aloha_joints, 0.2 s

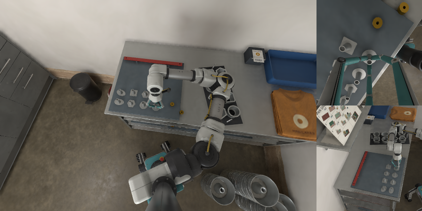R joints 90 50 -78 117 -90 99 99, 433 -142 43, 0 0 -100, -84 54 0, 14, tips 0 -12 199, 11 7 200, -12 8 199. Torso joints 275. Base. Camera 117 -29 913, 33 -14 -93, -38 -92 0
[1.579, 0.867, -1.362, 2.037, -1.565, 1.722, 1.731, 0.08, 0.000, -0.012, 0.199, 0.011, 0.007, 0.200, -0.012, 0.008, 0.199, 0.275, 0.000, 0.000, 0.000]

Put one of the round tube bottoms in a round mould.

[1.615, 0.862, -1.338, 2.029, -1.522, 1.759, 1.734, 0.00, 0.000, -0.001, 0.196, -0.003, -0.002, 0.194, 0.000, 0.000, 0.194, 0.275, 0.000, 0.000, 0.000]
